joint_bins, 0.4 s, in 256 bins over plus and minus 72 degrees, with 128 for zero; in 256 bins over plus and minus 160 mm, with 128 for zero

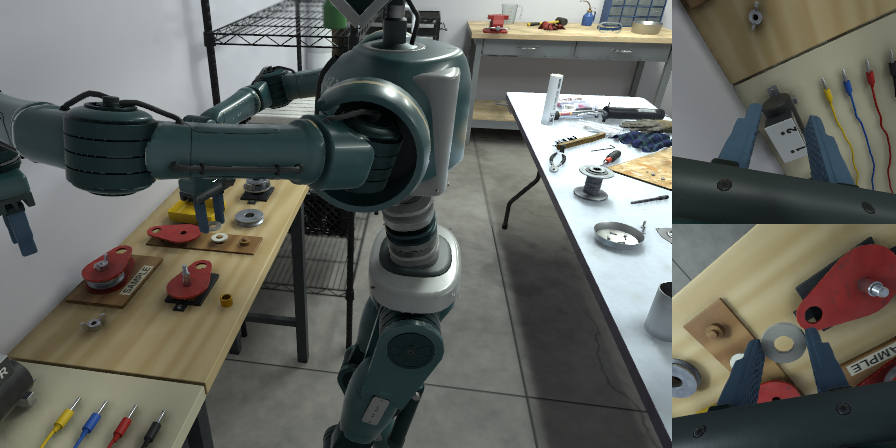R joints 76 23 -90 102 -103 88 -80, 410 -40 125, 0 -1 -100, 36 93 -1, 39. L joints 106 42 -107 72 -77 88 -99, 560 299 266, 0 0 -100, -80 60 0, 41. Torso joints 483. Base. Camera -27 864 669, 15 -86 -49, -98 -17 0

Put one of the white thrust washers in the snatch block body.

126 101 129 99 126 127 146 68 128 128 128 128 128 128 128 94 128 128 128 128
